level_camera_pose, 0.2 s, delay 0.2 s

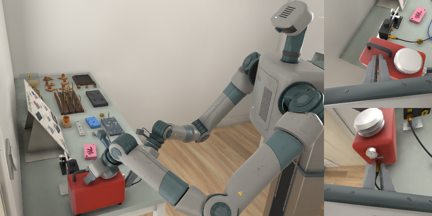R -94 792 998, -50 66 -56, -39 40 83, 12. L -225 705 900, -52 77 36, 57 0 82, 6. Base. Camera 847, 2 41 91, 100 -6 0
R476698500450566444461540583012 L444676475448577536557500582006 B500500500

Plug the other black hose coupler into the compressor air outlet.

R477698500448565444461541583000 L444680475450579536557499582008
